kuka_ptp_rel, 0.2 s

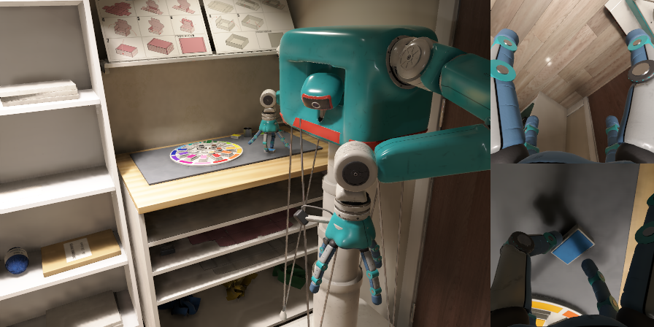R joints -56 11 38 131 42 -90 -71, -16 -500 33, -1 -1 -100, 79 61 -1, 35, tips 0 -23 123, 93 0 111, 0 25 123, -95 0 110. L joints 22 80 -39 116 -106 78 -50, 343 424 108, 0 0 -100, 0 -100 0, 126, tips 0 73 123, 73 0 123, 0 -73 123, -73 0 123. Torso joints 528. Base. Camera 753 869 550, -40 -85 -35, -90 44 -4

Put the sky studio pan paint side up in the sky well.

R: PTP_REL {A1 0.28, A2 -0.35, A3 -0.65, A4 -1.05, A5 -0.59, A6 0.99, A7 -0.33}
R: GRIP(23.7)
R: SET_thumb({thumb_x 0.0, thumb_y 5.0, thumb_z 0.0})
R: SET_middle({middle_x 0.0, middle_y -3.8, middle_z 0.1})
